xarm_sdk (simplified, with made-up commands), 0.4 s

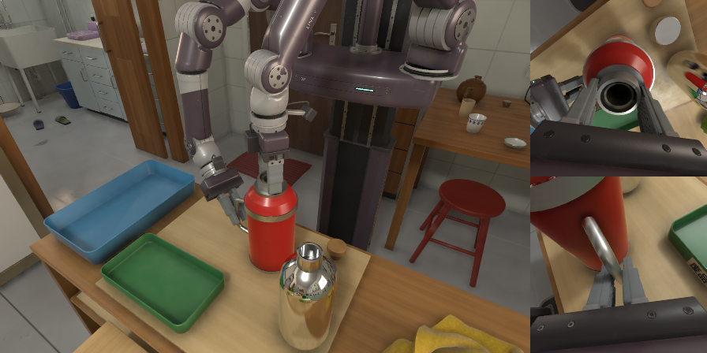R 456 -111 96, 26 70 -66, 94 -34 0, 15. L 454 -17 249, 0 0 -100, 66 75 0, 54. Base. Camera 902 267 627, -68 -45 -57, -54 84 -2
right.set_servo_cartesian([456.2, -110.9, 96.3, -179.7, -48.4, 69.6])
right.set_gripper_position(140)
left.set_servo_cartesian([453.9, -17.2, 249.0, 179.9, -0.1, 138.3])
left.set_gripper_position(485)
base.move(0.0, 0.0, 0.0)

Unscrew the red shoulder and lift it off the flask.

right.set_servo_cartesian([456.1, -110.9, 96.4, -179.7, -48.3, 69.6])
right.set_gripper_position(0)
left.set_servo_cartesian([453.6, -16.6, 249.9, 179.9, -0.1, 190.5])
left.set_gripper_position(396)
base.move(-0.2, 0.2, 0.0)
